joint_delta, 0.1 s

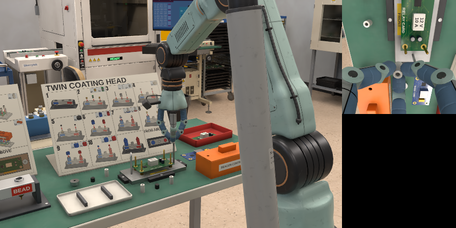R joints 15 10 108 3 54 28, 408 -109 983, -1 0 -100, 72 -70 0, 7, tips 0 -13 146, 9 6 145, -9 5 146. Torso joints 227. Base. Camera -362 715 1394, 66 -70 -29, -73 -69 0

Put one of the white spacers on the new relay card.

R500554421499525502493t500508496i491494495m510495494 B500500500
